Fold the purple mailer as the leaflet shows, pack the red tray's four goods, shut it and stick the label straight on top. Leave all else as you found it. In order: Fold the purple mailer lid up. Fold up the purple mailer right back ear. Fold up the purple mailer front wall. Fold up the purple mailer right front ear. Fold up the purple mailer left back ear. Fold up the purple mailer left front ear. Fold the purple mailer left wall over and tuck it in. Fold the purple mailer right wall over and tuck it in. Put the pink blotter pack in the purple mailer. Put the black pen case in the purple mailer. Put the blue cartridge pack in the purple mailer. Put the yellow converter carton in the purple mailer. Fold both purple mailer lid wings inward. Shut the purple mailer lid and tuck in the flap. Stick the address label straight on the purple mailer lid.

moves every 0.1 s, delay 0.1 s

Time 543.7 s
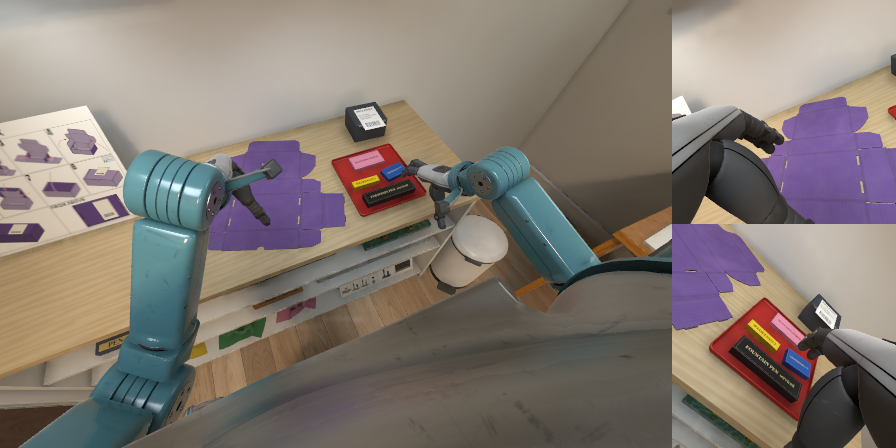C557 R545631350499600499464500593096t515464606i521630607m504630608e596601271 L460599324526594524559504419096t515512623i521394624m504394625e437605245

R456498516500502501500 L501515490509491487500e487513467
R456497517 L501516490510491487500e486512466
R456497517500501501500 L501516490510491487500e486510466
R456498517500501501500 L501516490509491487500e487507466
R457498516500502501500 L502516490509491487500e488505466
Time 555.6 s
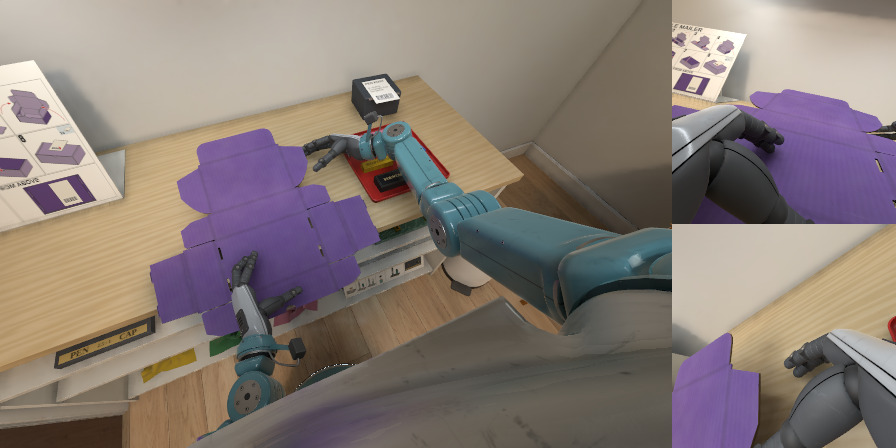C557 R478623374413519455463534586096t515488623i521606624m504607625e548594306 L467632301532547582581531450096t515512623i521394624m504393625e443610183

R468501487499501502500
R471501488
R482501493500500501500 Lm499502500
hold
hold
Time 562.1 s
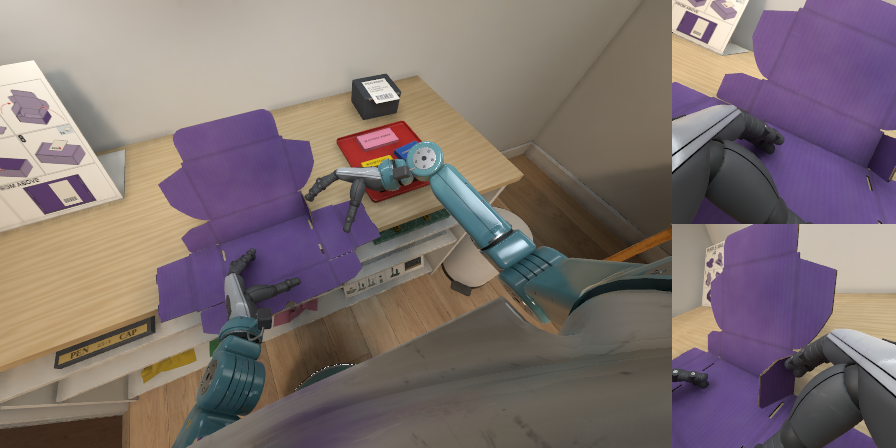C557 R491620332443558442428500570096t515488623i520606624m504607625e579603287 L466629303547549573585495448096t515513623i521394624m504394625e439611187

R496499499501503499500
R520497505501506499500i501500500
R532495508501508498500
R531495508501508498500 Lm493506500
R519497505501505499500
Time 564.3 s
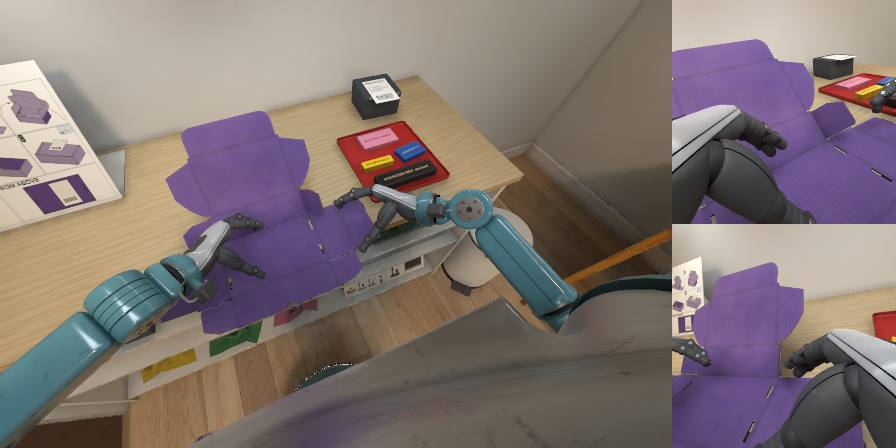C557 R507617322422553467461500592096t515488623i521606624m504607625e594604255 L458619311553583518506518402088t516503625i521402626m504400626e387584223

R502502488499507502500 L492495513504530518500t499501499i500500499
R502503489499506502500 L491495513504530518500t500498499i500503499m500503499
R502503489499506502500 L492496513504530517500i500499499m500504500
R502502488499507502500 L492496512504530517500t500498500m500504500
R502502488500507502500 L493496511504530518500t500499500i500502499
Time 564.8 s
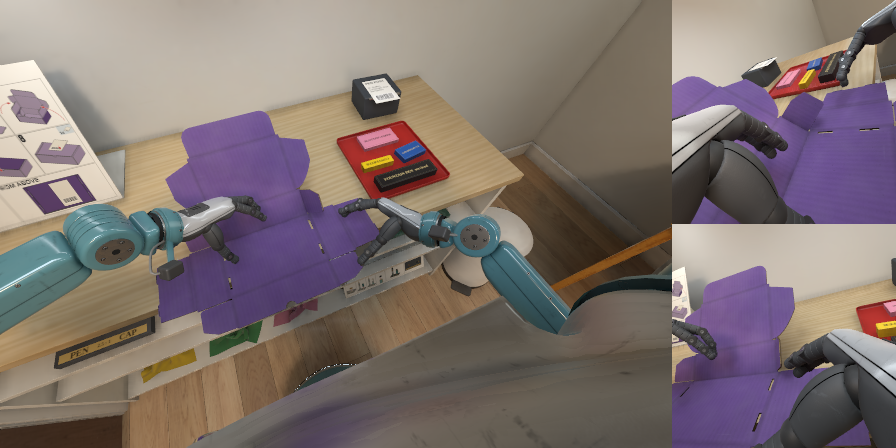C557 R508618316416550476473500596096t515488623i521606624m504607625e593603242 L452618317529596501449517416085t516502624i521403626m504403625e383565241

R502502489500507502500 L494496511504530518500t500498500m500503500
R502502489499507502500 L494497511504530518500
R501502491499505501500 L495497509503523514500t500495501i500501501m500502500
L497498504501512507500t500489501i500506501m500504500
R500500499 Lt500499500i500502500m500501500
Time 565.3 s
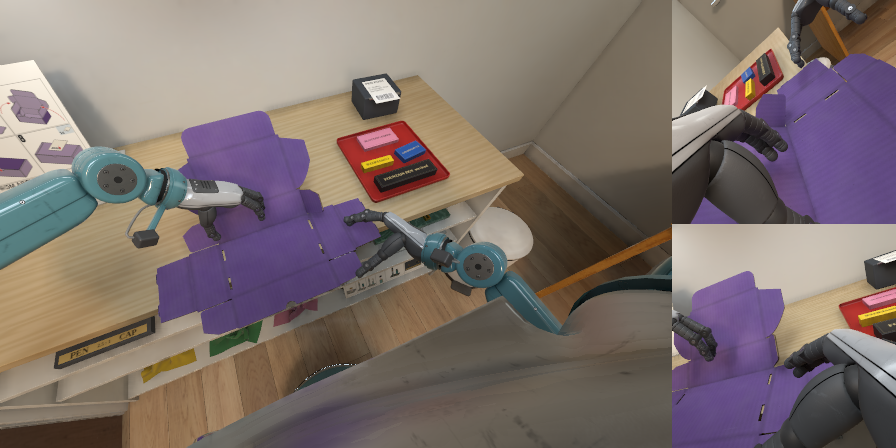C557 R508619312413547486484500599096t515488623i521606624m504607625e590602232 L448616322500600500413500450078t516499625i521405626m504407626e388560252

Lt500496500i500504500m500501500
Lt499506499i500497499m500498500
B496499501
B484496502
B469492503
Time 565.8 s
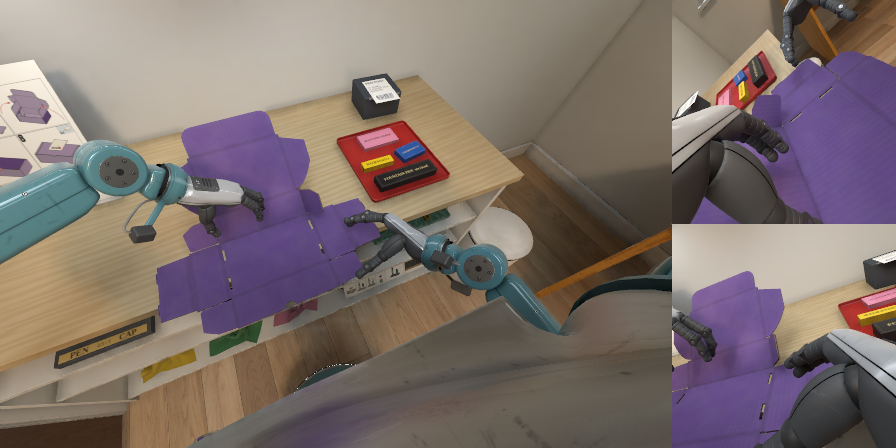C557 R509619311413547486484500599096t515488623i521606624m504607625e592602230 L448616322500600500413500451077t515498625i521407625m504407626e390560251

Lt500501500 B457490503
B455490503
B462491503
B476494502
hold
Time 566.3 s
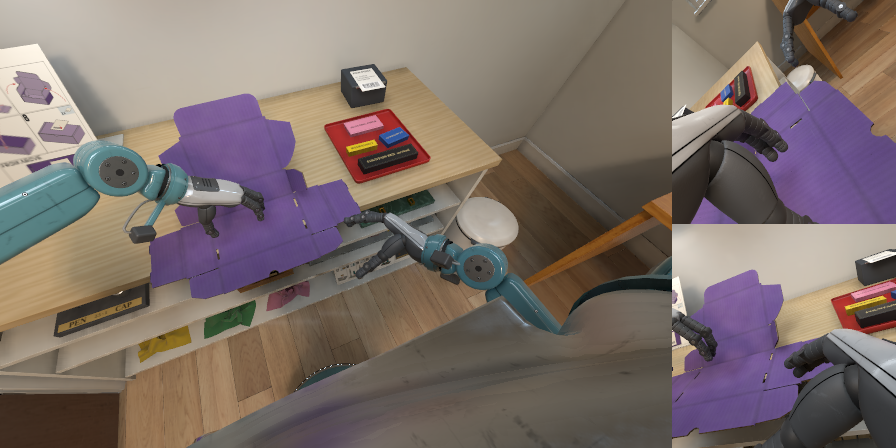C557 R508619312413547486484500599096t515488623i521606624m504607625e591602232 L448616322500600500413500451078t515500625i521406625m504407626e389560252

hold
hold
hold
hold
hold
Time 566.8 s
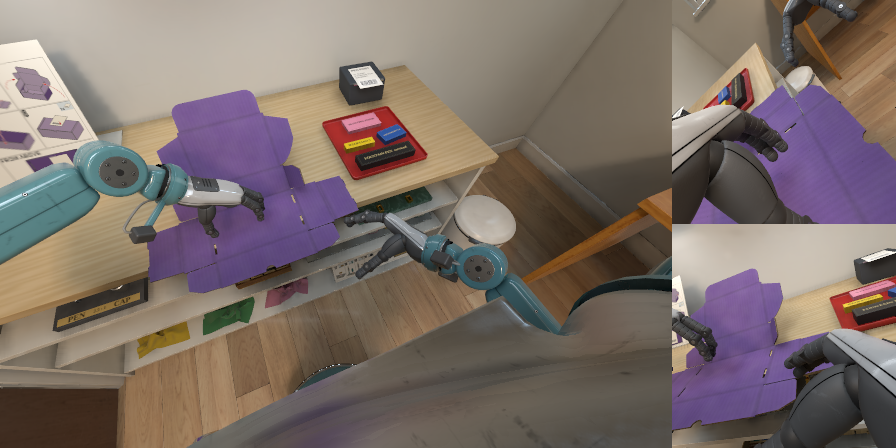C557 R508619312413547486484500599096t515488623i521606624m504607625e590602232 L448616322500600500413500451078t515500625i521406625m504407626e388560253

hold
hold
hold
Re513495508
Re528489517
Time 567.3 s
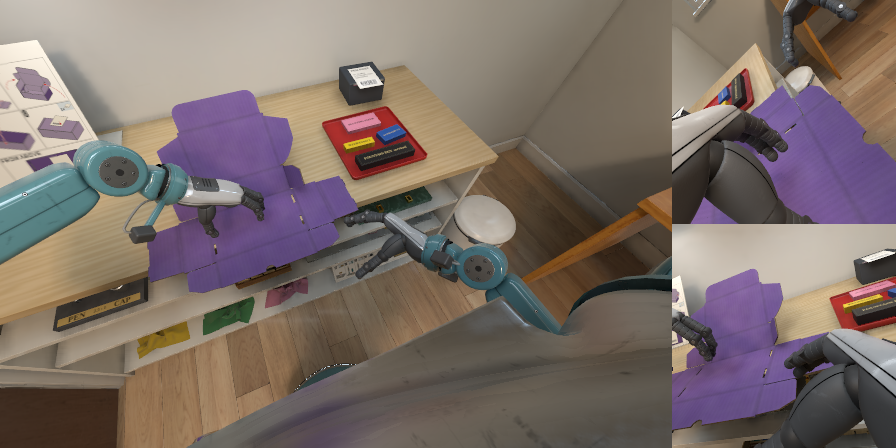C557 R508619312413547486484500599096t515488623i521606624m504607625e592601233 L448616322500600500413500451078t515500625i521406625m504407626e389560252

Re534485523
Re532484525
Re527484524
Re522485523
Re519486522
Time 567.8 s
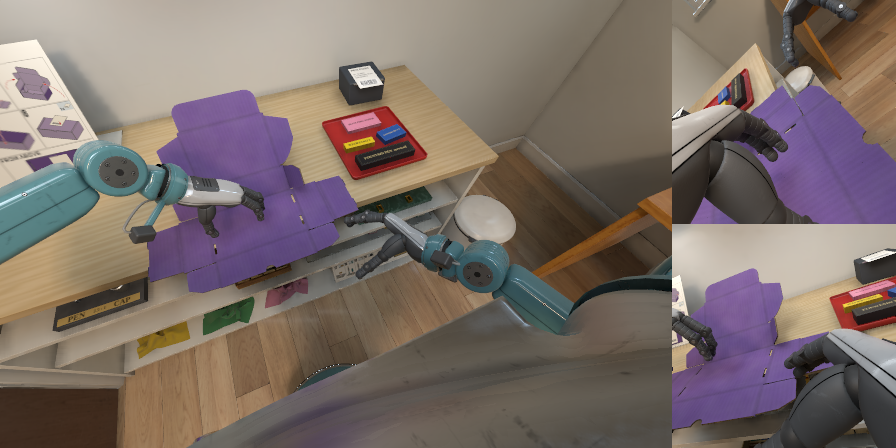C557 R508619311413547486484500599096t515488623i521606624m504607625e608593245 L448616322500600500413500451078t515500625i521406625m504407626e388560252

Re516487520
Re513488518
Re511489517
Re509490516
Re508491514
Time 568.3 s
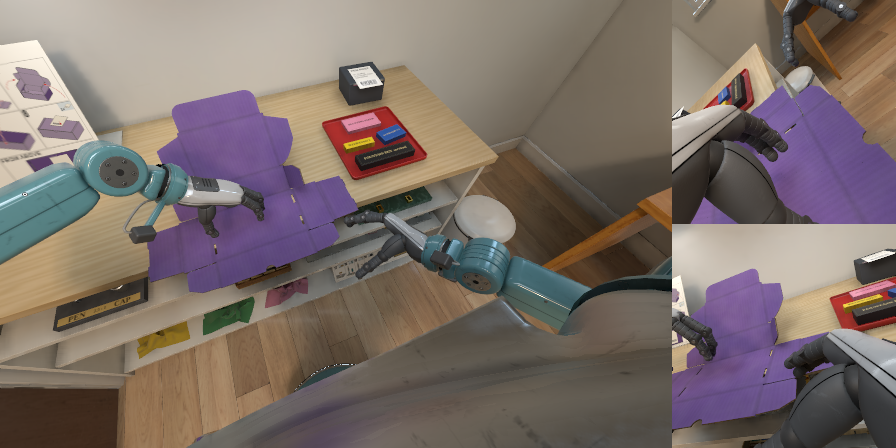C557 R508619311413547486484500599096t515488623i521606624m504607625e614587255 L448616322500600500413500451078t515500625i521406625m504407626e388560252

Re507492513
Re506492513
R494501495498501500500e500499507 L498504504
R481506482494502501500e487516491 L495514512500502500500
R468510471490504502500e474530476 L493523519500504500500
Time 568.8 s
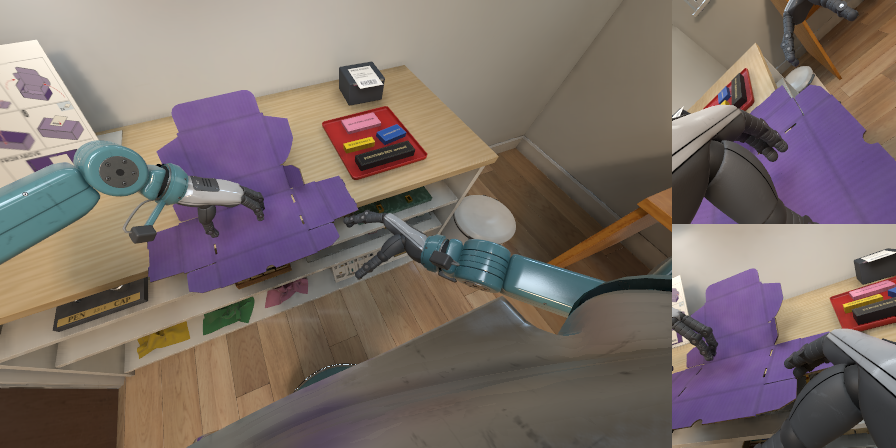C557 R506620310413547485485502599096t515488623i521606624m504607625e614587258 L447617323500600500413500452078t515500625i521406625m504407626e390561254

R463510467489505502500e467533468 L492526522500504500500
R463513468490506504500 L493524519500503500500
R464521473491508507500 L496520512501502500500
R463527479492511509500 L498516506
R463530482494513511500 L499514502
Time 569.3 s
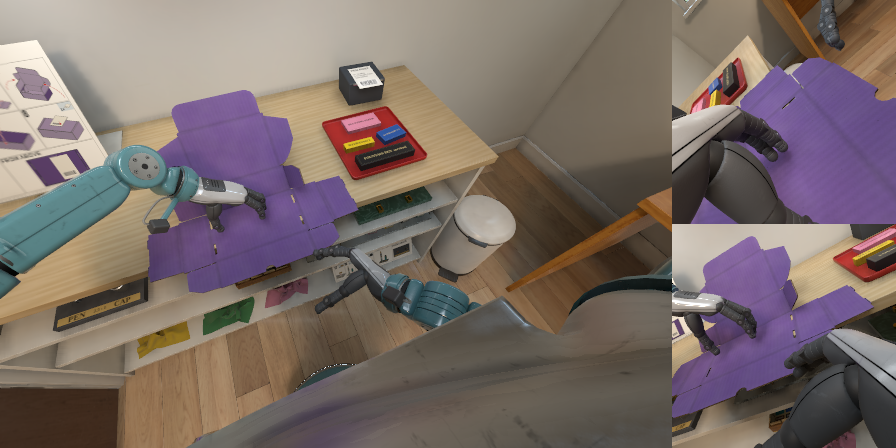C557 R487628294408536489495519598096t515488623i521606624m504607625e592602235 L444630332500600500410500457078t515500625i521406625m504407626e398567259

R464526489495511510500 L500511500500500500500
R466513507497506506500e457513493 L499510499
R472497520501502500500e472514513
R485483514506499494500 L498510499
R496475505510496491500i501500500 Lt500498500m499497501
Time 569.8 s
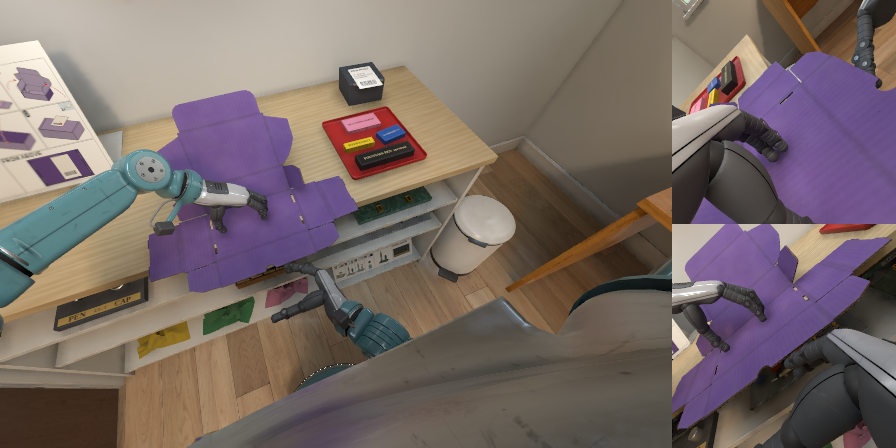C557 R470634295404527499506523597096t515488623i520605624m504607625e572607228 L444631333500600501410501457079t515501624i521406625m505409625e399568260

R499473506512493490500
R499475513513490490500i503500500 Lt500498500m499497501
R497479519512488490500i504502500 Lt500498500m499497501
R494482524510490491500 Lm499496501
R491487526506494493500 Lt500497500
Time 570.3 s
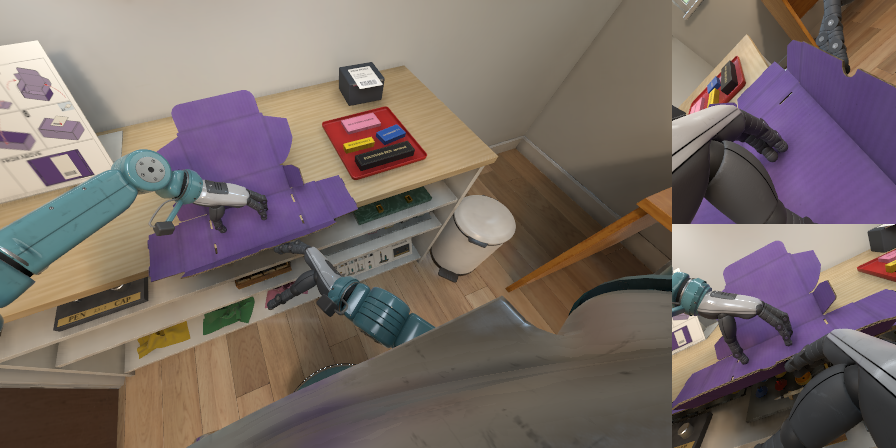C557 R469623300411545493493503600096t515488623i518603625m504607625e577611247 L444631333500600501410501457079t515501624i521406625m504408625e399568260

R489492527503498495500i505505498 Lm500496502
R489499527
R493503517501500500500i503505498 L499510498t500498501
R504504492500500503500i501503499e508498490
R512505471498502505500m501505499e515495465
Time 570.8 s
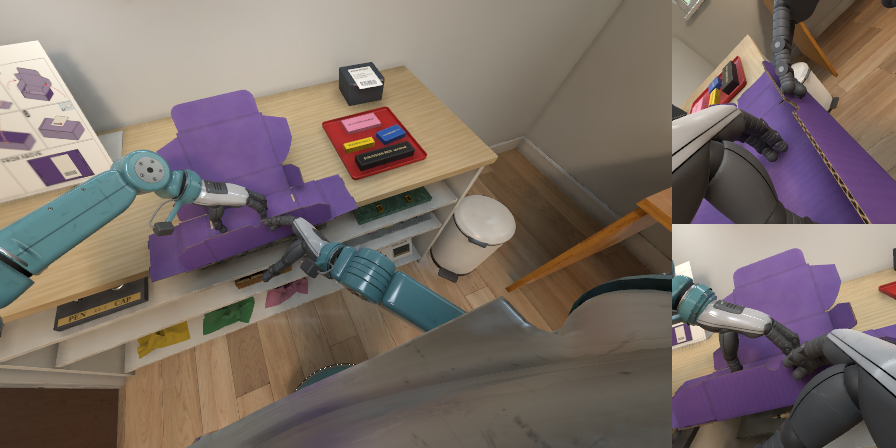C557 R465621310413549492491500600096t515488623i524607623m504604626e573612255 L444631333501600501410501457078t515500624i521406625m504407625e399568260

R514512464495505506500i499500500m500502500 Lm500496501
R516515474494506506500i498498500 Lm500495501
R525513493497504502500i497498501m500499500
R534511509500501497500
R540509516502500494500 Lm500495501
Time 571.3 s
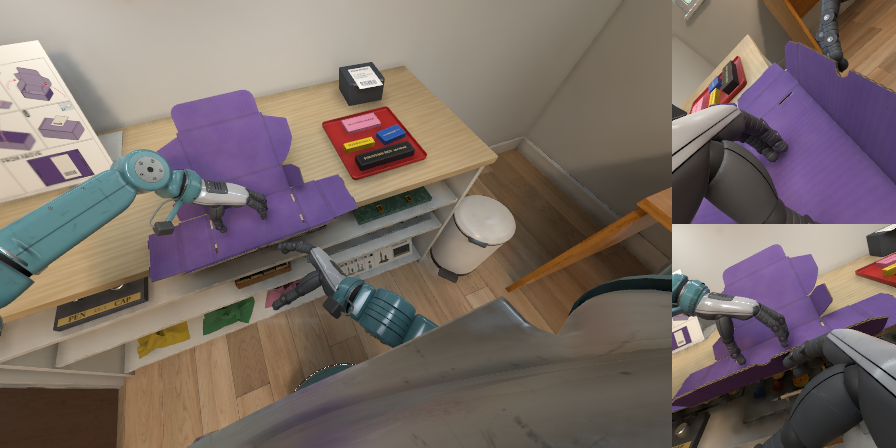C557 R476626299410543496498505600096t515488623i522606624m504607625e583607239 L444631333501600501410501457078t515500625i521406625m504407625e399568260

R541508519503500493500 Lt499498500
R542508519503500493500
R535506517502500494500
R519503509501500497500
R505502503
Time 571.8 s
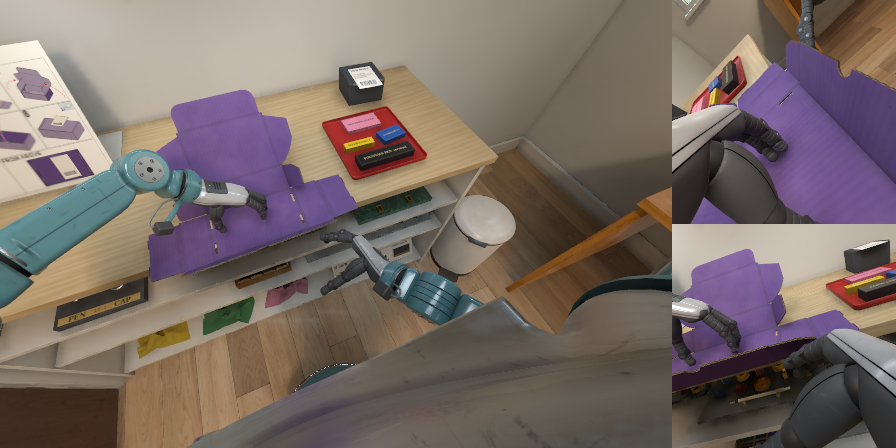C557 R496630308415553498497500600096t515488623i521605624m504606625e599600246 L444631333501600501410501457078t515500624i521406625m504407625e398568259

Lm500494501
hold
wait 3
R500501502
hold
hold
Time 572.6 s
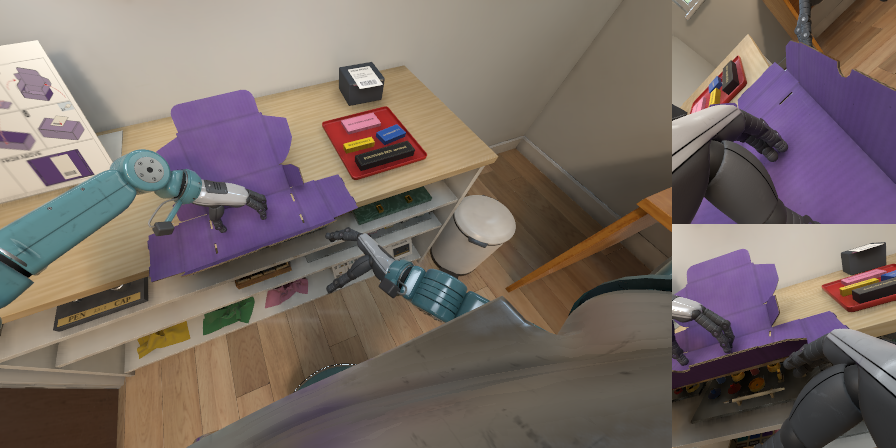C557 R496630309415553498498500600096t515488623i521605624m504606625e599600246 L444631333501600501410501457078t515500624i521406625m504407625e399568260

hold
R498494511500498498500
R496488521500496497500 Lt498498500
R495485524500492497500
R494485522500489497500i500501500
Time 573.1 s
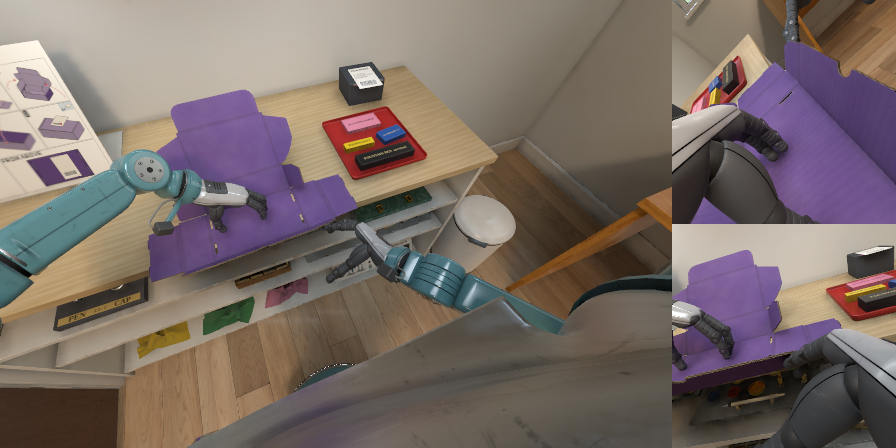C557 R495626315417556493491500600096t515488623i521605625m504606625e601599259 L444631333501600501410501456078t515499624i521406625m504407625e399568259

R492486519500486498500 Lm500494500
R489487515500484499500
R486490510500483500500i502502499
R484494504500483500500i502503499 Lt498499501
R483499498500484500500
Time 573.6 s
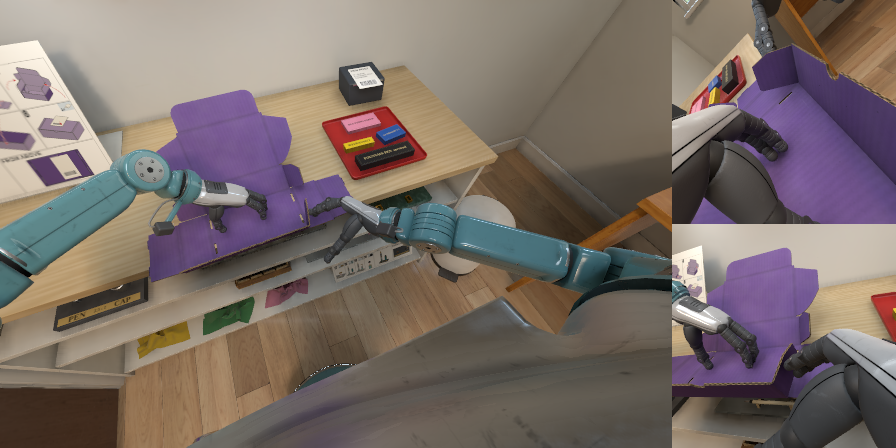C557 R489620320424557470464500593096t515488623i520604625m504606625e603588287 L444631333500600501410501456078t515500624i521406625m504407625e399568260

R485501495501485500500
R502498501501490498500i501503499 Lm500494501
R521493510502496496500 Lt500499500i500502500m500499501
R531491514502499495500 Lt500495500i500505500m500502500
R529491514502500495500i500499500 Lt500490501i500508501m500504501
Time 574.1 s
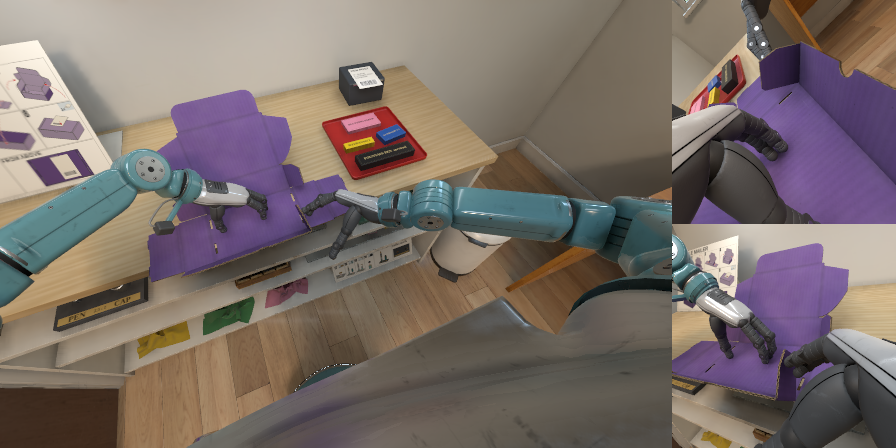C557 R494618321431562461451500587096t515488623i522608623m504606625e607575298 L444631333500600501410500457077t515500625i521408625m504407625e399568260

R518494510 Lt500489501
R506499504501500499500 Lt500492501i500503501
R500501501i499500500 Lt500494500i500501500m500502500
hold
Li500501500
R498498503500500498500t500503501i500495502m500496500 L498506497i500501500
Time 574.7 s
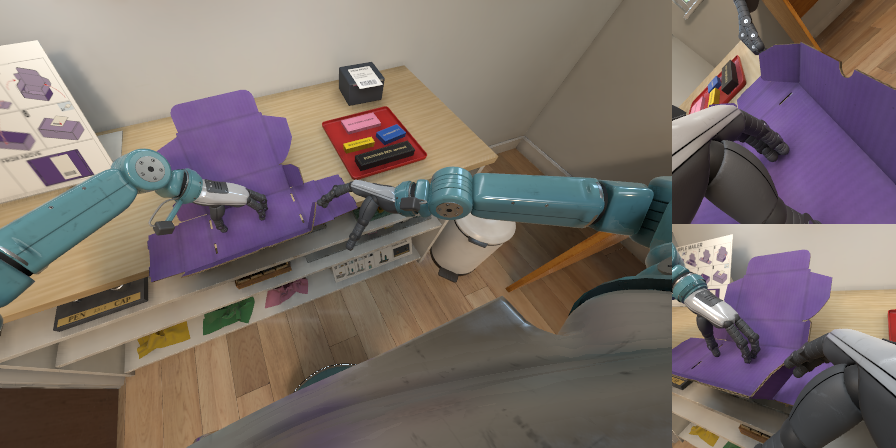C557 R499617324433564463451499587096t515488623i521606624m504606625e610570298 L444631333500600501410501457075t516498625i521411626m504407625e399568260

R494488511503498494500i500493502m500498500 L499489498t500498500i500498500m500500501
R489479517505496491500t500511503i500488503m500496501e488493519 L495473497498498499500t500502500i500496500m500498500
R486482516506496490500t500504501i500496500m500495500e484496521 L481469493494487494500t500510500i500490500m500493500
R484490513506497491500t500503501i500499500m500497500e480503518 L466478488490477488500t500505500i500496500m500498500
R483494511506497491500t500510502i500495501m500495500e479507516 L457485485487472486500t500508499i500494499m500494500
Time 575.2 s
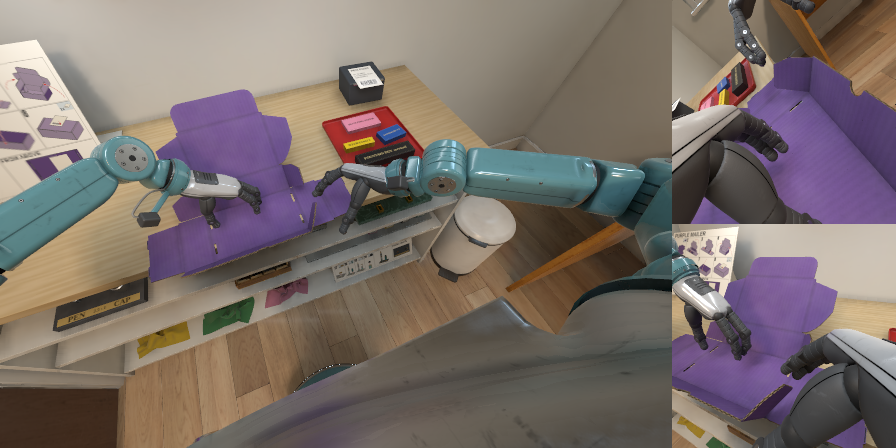C557 R494610330444575465447500585088t515495625i521596626m504601625e603569306 L439621330506600495416502446084t515502625i521403626m504404625e391564254

R483494510506497491500t500502499i500498499 L457485485487472485500i500496500m500495500
R483495511505497492500t500500499i500498499m500495500 L458485484487472485500t500508499m500492500e476493468
R482495511505497492500t500496498i500501499m500495500 L458486485487472485500t500503500m500498500
R480496510506497491500t500501499i500499500 L458489487488472485500t500505499i500496499m500495500
R477499508508496489500t500503500i500497500m500499500 L461496491489473484500
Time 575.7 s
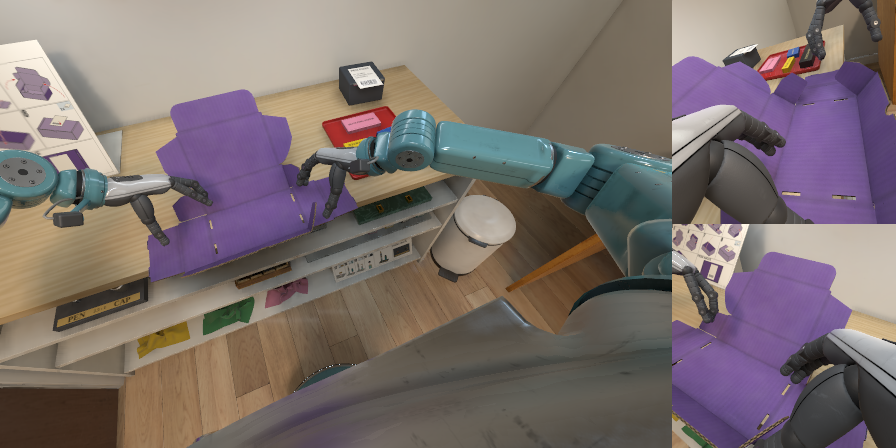C557 R485608335458586470442500581083t515497625i521595625m504594625e590572314 L418613322539591484456504410096t515510624i521398626m504397625e379561237

R469505507511495486500t500511501i500492500m500497500 L467507500493474480500
R462510505514494483500t500502500i501500500m500499500 L472517509497475477500
R458512504515493482500t500499500i500502500m499500500 L474522512498475477500
R460513503515494483500m500501500 L478523513499476478500
R466517503513495485500 L488523513499480480500
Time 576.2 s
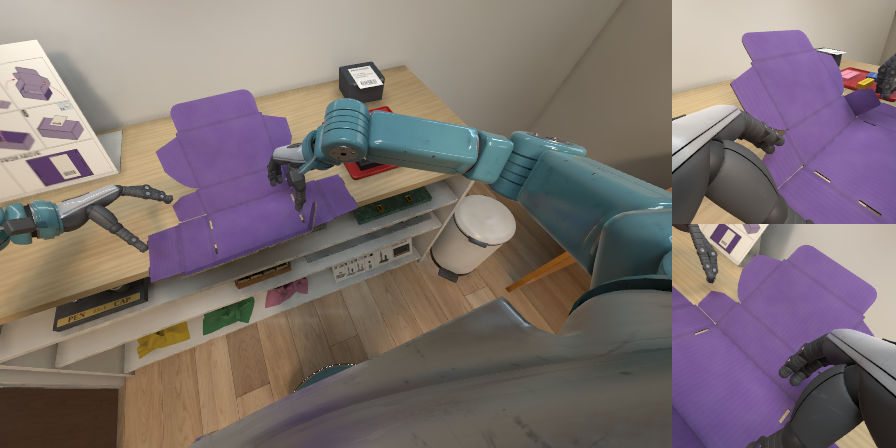C557 R468612339486598488433500575076t515502625i521592626m504593625e561574322 L403618324574567504503502400096t515512623i521396625m504394625e382571231

R475524502510496489500 L500524513500485484500
R487532501506498494500 L517523515500492490500e516518510
R496535500 L528521514500497495500e515514512
R500524500 L521512509
hold
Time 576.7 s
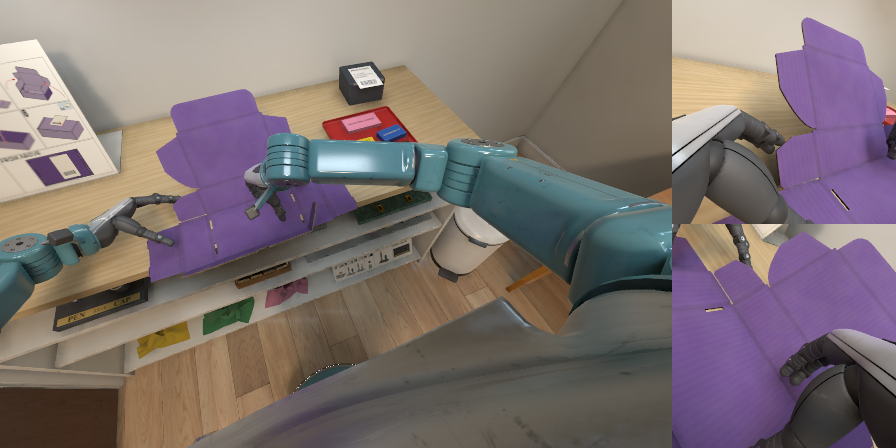C557 R460627340501600500430500572078t515500625i521593626m504593625e550578320 L408629332585550518521499402096t515512623i521396625m504394625e389580235

L500501500
hold
hold
hold
hold
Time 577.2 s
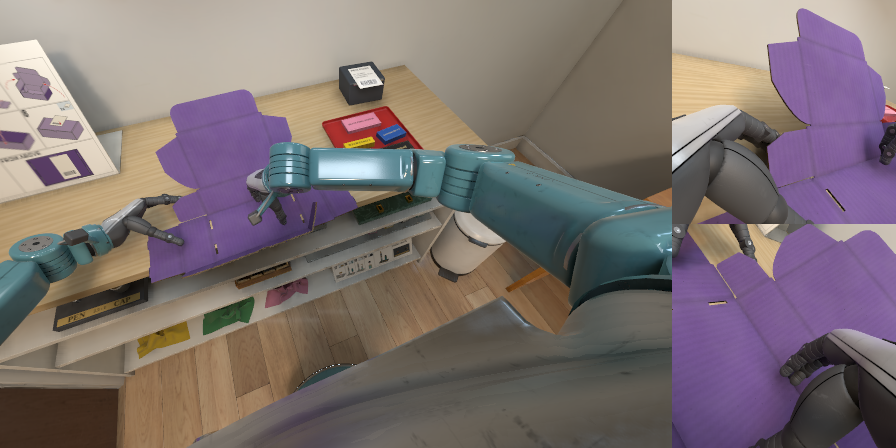C557 R460627340500600500430500572078t515500625i521593626m504593625e551578320 L409629332585550518521500402096t515512623i521396625m504394625e389580236

hold
R500499499
hold
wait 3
Le504505499
Le508511497
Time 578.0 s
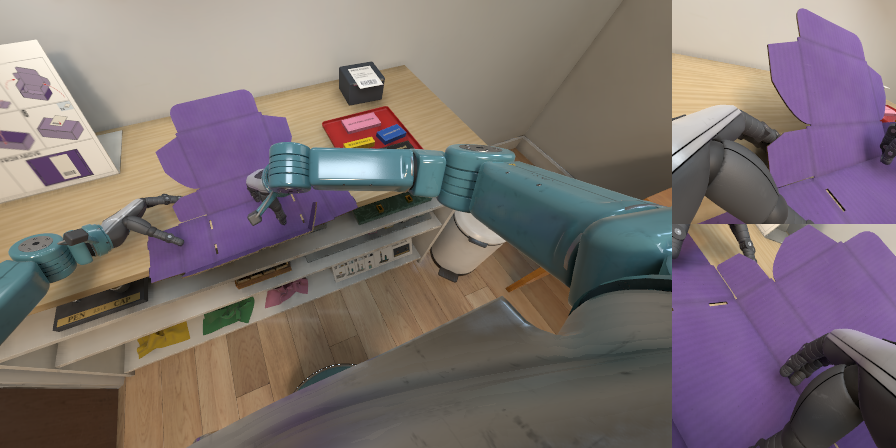C557 R460627340500600500430500572078t515500625i521593626m504593625e551578320 L409629332585550518521500402096t515512623i521396625m504394625e390581236

L501500500e510514497
Le510513498
Le511513499
L500500500e513513500
Le514513501
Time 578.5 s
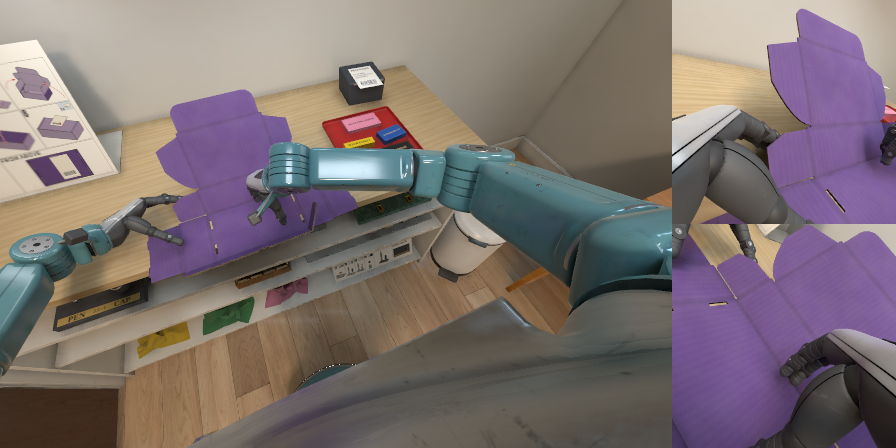C557 R460627340500600500430500572078t515500625i521593626m504593625e551578320 L409629332585550518521500402096t515512623i521396625m504394625e396588235

Le514512502
Le515511503
Le516510504
Le516509505
hold
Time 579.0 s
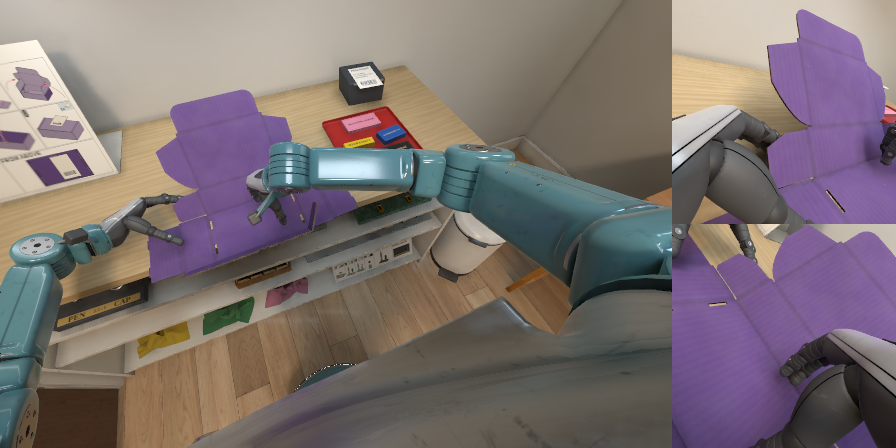C557 R460627340500600500430500572078t515500625i521593626m504593625e550578320 L409629332585550518521500402096t515512623i521396625m504394625e403594237

hold
R500500500
hold
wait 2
Re500511493
Re498524484
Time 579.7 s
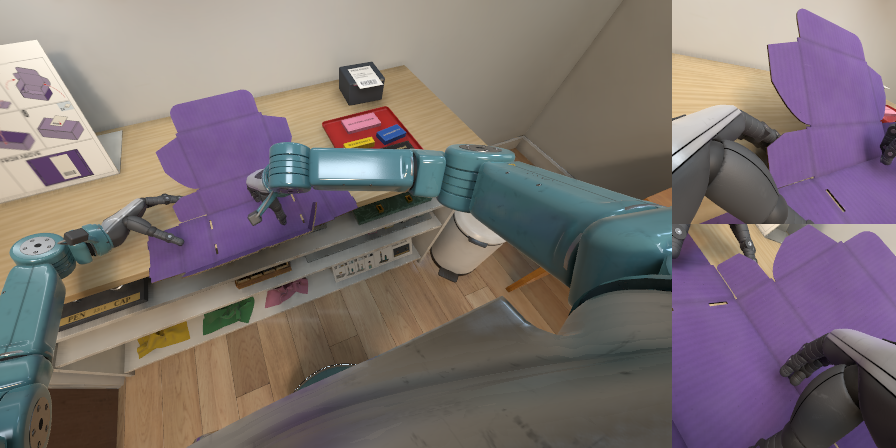C557 R460627340500600501430500572078t515500625i521593626m504593625e551579319 L409629332585550518521500402096t515512623i521396625m504394625e404594237

Re495530477
Re493530475
R500500500500500500500e490528474
Re488526472
Re485523470
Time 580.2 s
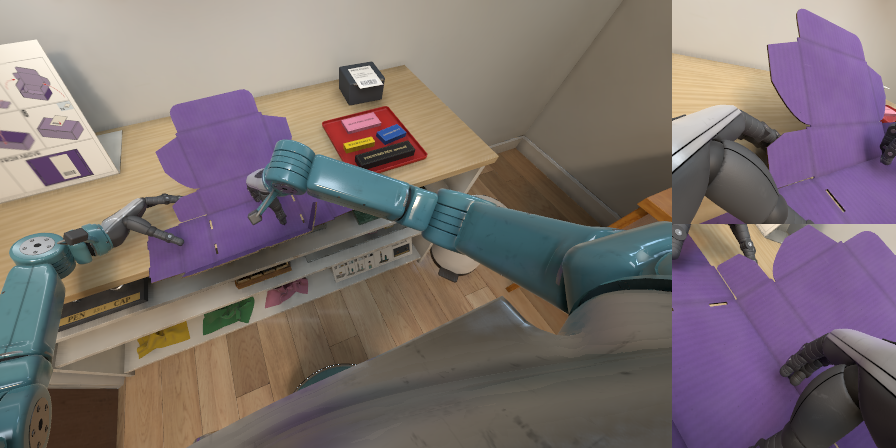C557 R460627340500600500430500571078t515500625i521593626m504593625e546594306 L409629332585550518521500402096t515512623i521396625m504394625e404594237

Re483521469
Re481518469
R500501500e481514472
Re488508483
hold
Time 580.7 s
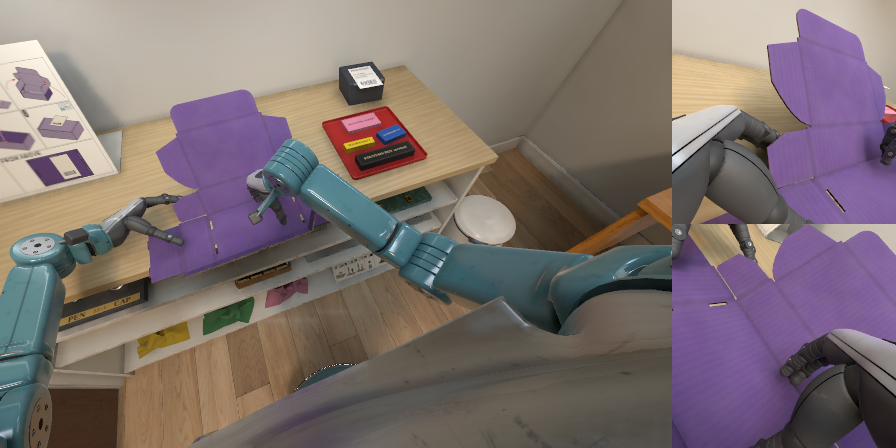C557 R460627340500600500430500572078t515500625i521593626m504593625e538603292 L409629332585550518521500402096t515512623i521396625m504394625e404594237

hold
R500507500e505499503
R500514500e510498506 L500500498500500501500
R500514500e510498507 L502496493500500503500
R500510500500499500500e507499505 L504492487499502506500
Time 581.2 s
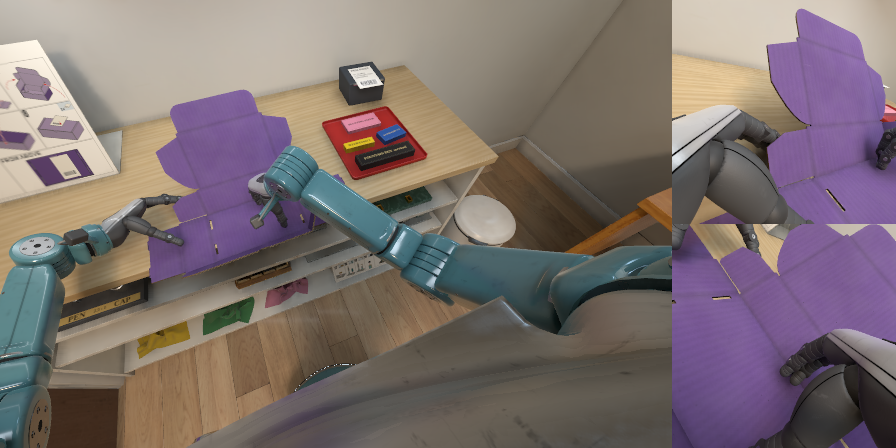C557 R460631340500600501430499572078t515500625i521593626m504592625e541602293 L409628331584552518521500402096t515512623i521395625m504394625e404595235

R501508499e504500502 L505486482499507507500
L508480483499511506500
Rm500502501 L515480489499511503500
Rt500501500m500503501 L524485497500509501500i501499500
L529492506
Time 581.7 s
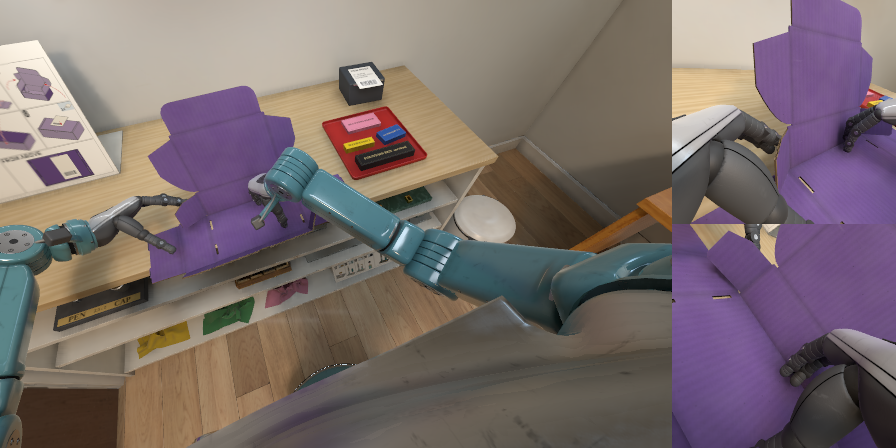C557 R460631340500600501430499571078t515499625i521593626m504592625e541602295 L416621324580559505506500400096t515512623i519395624m504394625e400595230

Rm500504501 L526497511i503498500
Rt501502500 L503497499500496501500
Rm501504501 L477494483500491502500i502499500e493504474
L472494470500489502500
Rt500502500m500504501 L482495464500489500500i500499500
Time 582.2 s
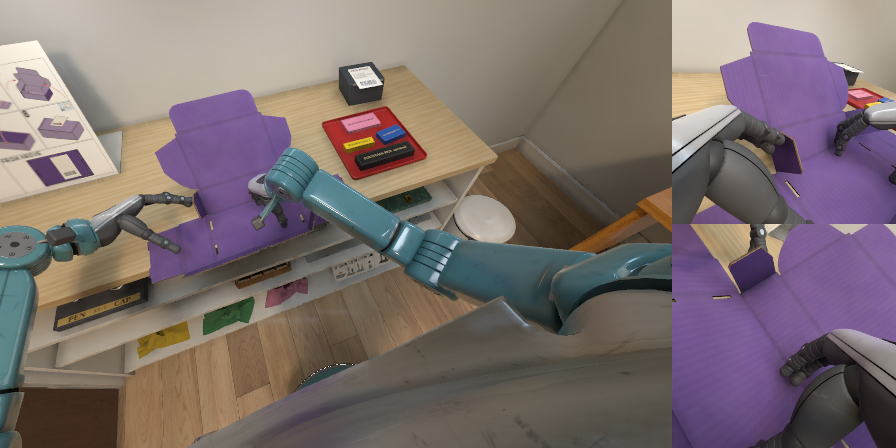C557 R460631340499600501430499571078t515500624i521593626m504592625e541602295 L415618320578561513516500401096t515513623i522394624m504394625e400597221

Rm500505501 L495496458500489499500i499500500
L504496454500489498500
L508496453501489497500i499500500
L510497454501488497500
Rm501505501 L512502458501487497500
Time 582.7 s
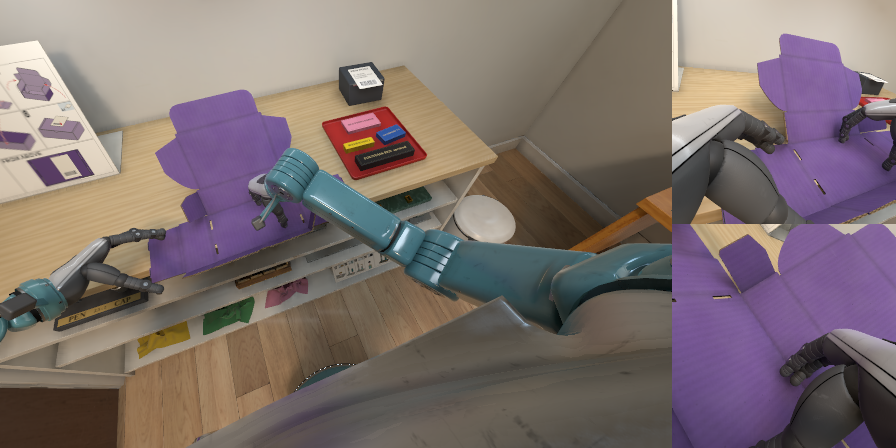C557 R460631340499600501430499571078t515500624i521593626m504592625e541602295 L416615296575559530537501407096t515513623i521394624m504394625e402598189

Rm501506501 L515506464501487497500
L519511471501485497500e542505458
L521514476501483498500e554508464
L522515478501482498500
L523515481501483498500
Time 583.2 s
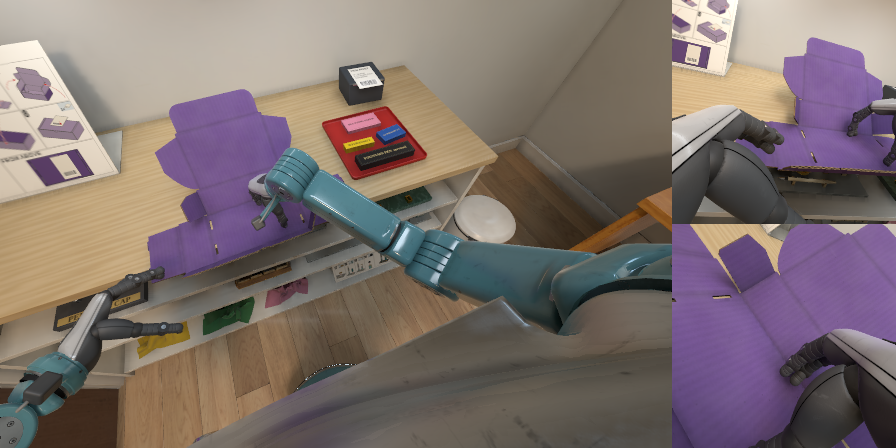C557 R460631340499600501430499571078t515500624i521593626m504593625e541602295 L426620281565555553563501422096t515513623i521394624m504394625e427600167

Rm500506501 L526517491500487498500
L528519503500492499500e544505501
Rm500506501 L526516515e521507510
L521512520e506509514
Rm500507501 L512506515e500507511
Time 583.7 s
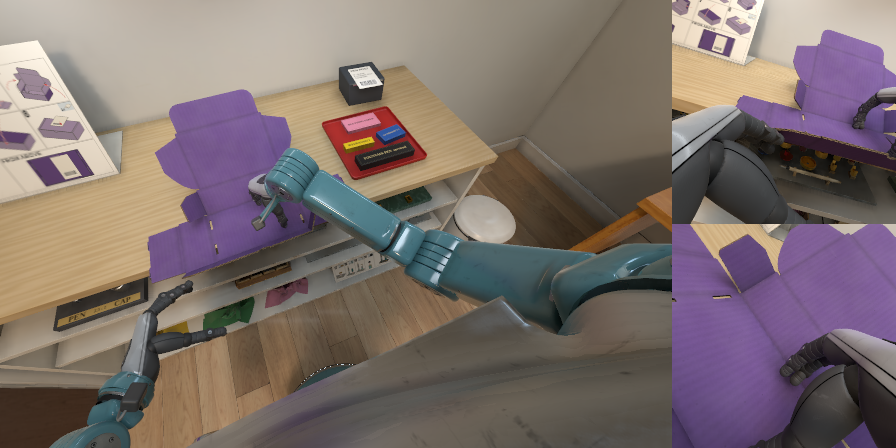C557 R460631340499600501430499571078t515500624i521593626m504593625e541602295 L439628284558553562573500431096t515513623i521394624m504394625e446603168

hold
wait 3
Rt501502501
L499501501
L499502501
Rm500507500
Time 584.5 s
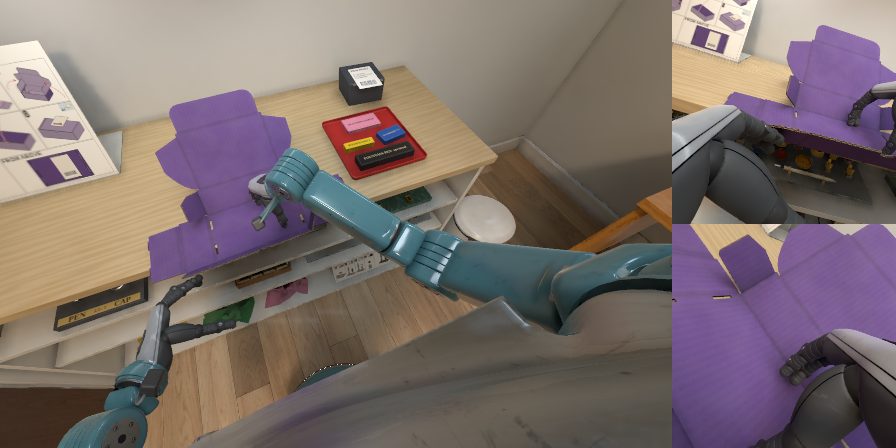C557 R460631340499600501430499571078t515500625i521593626m504593626e541602295 L440629286558553561572500431096t515513623i521394624m504394625e446603169

hold
Rt500501500m500504500
Rt500504500i500497500m500498500 L498499502
Rt500508501i500495501m500496500 L493492509498503502500
Rt500510501i500494501m500495500 L488485516496507503500
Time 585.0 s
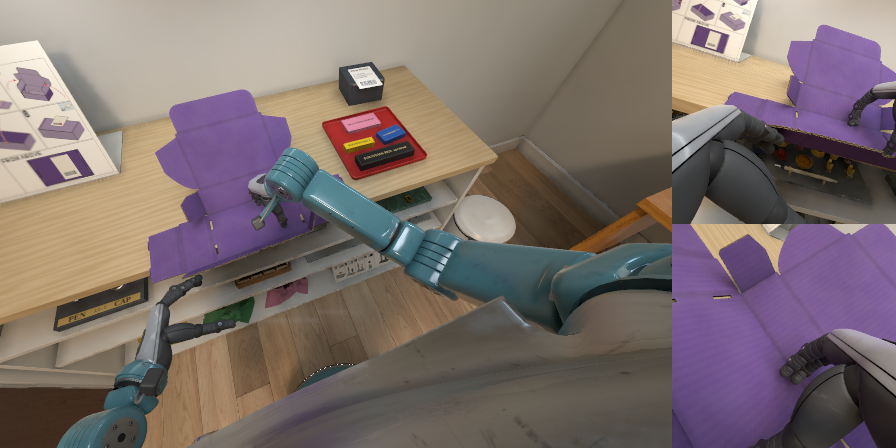C557 R459631340499600501430499571078t515500625i521591626m504595625e541602295 L438628287559555560571500430096t515513623i521394624m504394625e444604170

Rt500509500i500496500 L489483520497513503500
Rt501508500i500497500 L493484520500517501500
Rt501506500i500498500m500499500 L500487519500518500500
Rt501504500i500499500 L507491518500518500500i502498499
Rt500502500i500501500 L514497514500518500500
